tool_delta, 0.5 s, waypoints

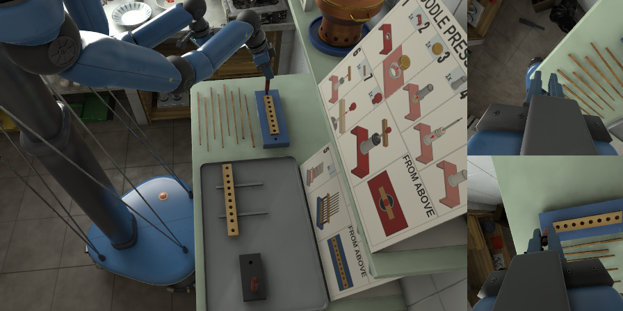R 107 851 918, 34 94 3, 9 0 -100, 14. L -121 870 1019, 7 100 5, 59 0 -81, 16. Base. Camera 978, -2 83 56, 100 2 0

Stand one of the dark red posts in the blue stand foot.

R499500504500500500486 L500499500500499501500 B500501500
